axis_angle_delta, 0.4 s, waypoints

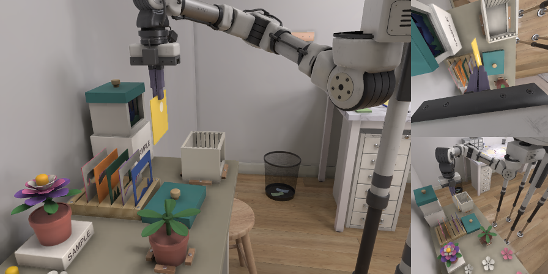R 701 45 257, 0 0 -100, -99 -11 0, 1. Base. Camera 370 741 433, 27 -89 -36, -96 -28 -3

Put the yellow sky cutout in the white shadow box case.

position: -5.2 -9.7 -2.0; rotation: -0.06 1.00 -0.06 0.5; gripper: 0.0
